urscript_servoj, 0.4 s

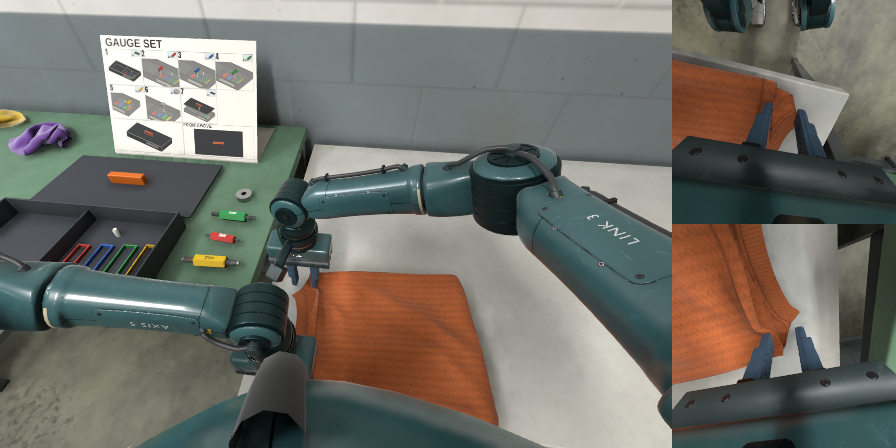R joints 77 8 -105 71 84 -71 -99, 480 -4 830, -1 -1 -100, 26 96 -2, 30. L joints 70 24 -107 117 -117 76 83, 293 43 829, -1 -3 -100, 26 96 -3, 30. Torso joints 441. Base. Head -9 46. Camera 109 -12 1370, 69 -10 -72, -15 -99 0
servoj([1.3500, 0.1314, -1.8390, 1.2358, 1.4588, -1.2390, -1.7205]) # right
rq_move(186) # right
servoj([1.2245, 0.4209, -1.8600, 2.0397, -2.0491, 1.3240, 1.4511]) # left
rq_move(186) # left
set_torso([0.441])
set_base([0.000, 0.000, 0.0000])
set_head([-0.1500, 0.8003])

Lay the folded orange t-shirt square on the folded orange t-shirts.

servoj([1.3492, 0.1157, -1.8199, 1.2169, 1.4649, -1.2337, -1.7289]) # right
rq_move(168) # right
servoj([1.2560, 0.4403, -1.8757, 2.0617, -2.0408, 1.3365, 1.4540]) # left
rq_move(165) # left
set_base([0.000, 0.000, 0.0005])
set_head([-0.1483, 0.8023])
